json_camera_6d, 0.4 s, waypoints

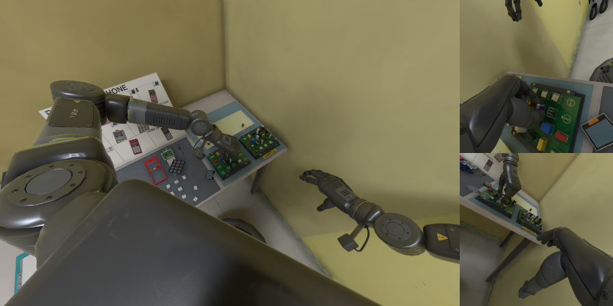R 281 135 527, -11 28 95, -37 -90 22, 96, tips 15 -12 123, 21 106 124, 4 106 125, -13 107 122, -28 104 102. L 0 25 673, 2 53 85, -99 -12 9, 5, tips 15 -33 124, 16 -62 126, 7 -45 63, -10 -41 56, -22 -42 51. Base. Head 26 57. Camera 1424, 0 -53 -85
{"right": {"position": [0.281, 0.135, 0.527], "rotation": [-0.920, 0.333, -0.208, -0.375, -0.901, 0.217], "gripper": 0.096, "thumb": [0.015, -0.012, 0.123], "index": [0.021, 0.106, 0.124], "middle": [0.004, 0.106, 0.125], "ring": [-0.013, 0.107, 0.122], "little": [-0.028, 0.104, 0.102]}, "left": {"position": [0.000, 0.025, 0.673], "rotation": [-0.154, 0.841, -0.519, -0.988, -0.123, 0.094], "gripper": 0.005, "thumb": [0.015, -0.033, 0.124], "index": [0.016, -0.062, 0.126], "middle": [0.007, -0.045, 0.063], "ring": [-0.010, -0.041, 0.056], "little": [-0.022, -0.042, 0.051]}, "base": [0.000, 0.000, 0.000], "head": [0.450, 0.999]}

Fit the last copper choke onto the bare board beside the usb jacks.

{"right": {"position": [0.281, 0.135, 0.527], "rotation": [-0.920, 0.333, -0.208, -0.375, -0.901, 0.217], "gripper": 0.096, "thumb": [0.015, -0.012, 0.123], "index": [0.021, 0.106, 0.124], "middle": [0.004, 0.106, 0.125], "ring": [-0.013, 0.107, 0.122], "little": [-0.028, 0.104, 0.102]}, "left": {"position": [0.002, 0.008, 0.661], "rotation": [-0.137, 0.842, -0.521, -0.991, -0.108, 0.085], "gripper": 0.012, "thumb": [0.015, -0.028, 0.125], "index": [0.015, -0.066, 0.126], "middle": [0.007, -0.044, 0.071], "ring": [-0.010, -0.040, 0.061], "little": [-0.021, -0.040, 0.056]}, "base": [0.000, 0.000, 0.000], "head": [0.450, 0.999]}
